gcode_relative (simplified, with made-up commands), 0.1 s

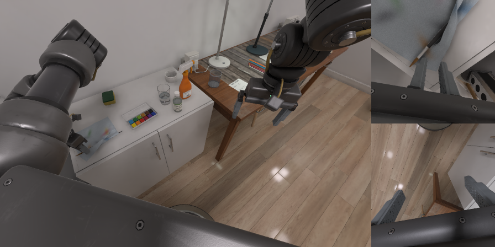R 441 -121 286, 0 0 -100, 0 100 0, 110. L 291 532 41, -1 -3 -100, -12 -99 3, 22. Base. Camera 122 18 616, 59 15 -79, 24 -97 0

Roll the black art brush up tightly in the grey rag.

T2 G91 G1 X-3.1 Y-0.4 Z-3.0 A0.3 B-0.4 C0.6 S22.5
